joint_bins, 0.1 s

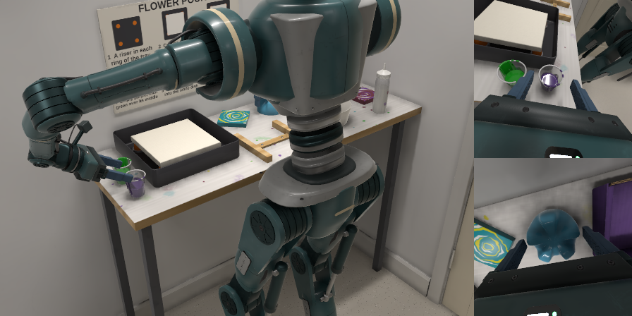R joints 72 47 -97 81 77 -64 37, 519 -300 42, 9 -1 -100, 0 -100 1, 110. L joints 57 83 -98 87 -28 67 -126, 313 356 88, -6 -84 -54, -100 7 0, 72. Torso joints 460. Base. Camera -763 720 758, 71 -48 -51, -57 -82 -3

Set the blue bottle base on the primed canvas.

126 127 128 126 127 130 128 255 128 128 128 128 128 128 128 168 128 128 128 128
